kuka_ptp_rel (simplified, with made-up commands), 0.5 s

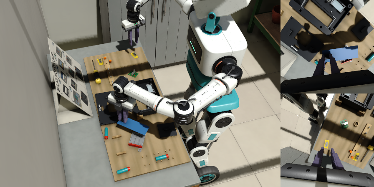R joints 97 73 -93 117 -86 92 -66, 389 -341 985, 0 0 -100, 94 33 0, 29. L joints 90 33 -90 78 -90 90 -84, 547 193 959, 1 0 -100, -78 63 0, 19. Torso joints 392. Base. Camera 665 1165 2312, -13 -63 -76, -98 20 0

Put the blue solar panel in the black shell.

R: PTP_REL {A1 -0.24, A2 0.00, A3 -0.16, A4 0.01, A5 -0.23, A6 -0.31, A7 -0.01}
L: PTP_REL {A1 -0.06, A2 0.07, A3 -0.28, A4 7.91, A5 0.35, A6 -0.13, A7 42.14}
L: GRIP(0.2)
SET_torso({t1 2.2})
